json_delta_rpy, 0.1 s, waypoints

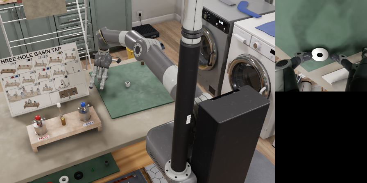R 845 91 17, 8 10 -99, -78 63 0, 52, tips 0 -39 161, 30 124 157, 0 37 163, -30 125 157. Base. Camera -586 558 1054, 71 -35 -61, -45 -89 -2

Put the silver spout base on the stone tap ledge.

{"arm": {"position": {"x": -0.7, "y": -0.5, "z": 1.8}, "rotation": {"roll": -0.4, "pitch": -0.6, "yaw": 0.1}, "thumb": {"thumb_x": 0.0, "thumb_y": 0.0, "thumb_z": -1.0}, "index": {"index_x": 0.0, "index_y": -0.7, "index_z": 0.5}, "middle": {"middle_x": 0.0, "middle_y": 0.3, "middle_z": 0.4}, "ring": {"ring_x": 0.0, "ring_y": 0.1, "ring_z": -0.1}}}
